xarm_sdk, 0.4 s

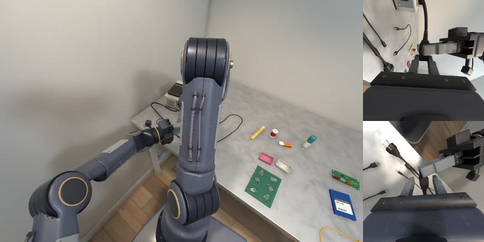R 267 -502 151, 11 39 -92, 69 63 35, 48. L 251 -478 154, -52 -85 -12, -3 -11 99, 22. Camera 14 -70 722, 35 -56 -75, -85 -53 0
right.set_servo_cartesian([267.3, -502.0, 151.3, 159.0, -11.5, 136.5])
right.set_gripper_position(367)
left.set_servo_cartesian([250.9, -477.8, 154.2, 96.6, 1.8, -31.4])
left.set_gripper_position(169)

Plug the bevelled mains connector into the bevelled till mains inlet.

right.set_servo_cartesian([268.4, -503.0, 151.4, 170.2, -13.3, 135.6])
right.set_gripper_position(275)
left.set_servo_cartesian([251.1, -478.0, 155.1, 99.5, 1.4, -31.3])
left.set_gripper_position(2)
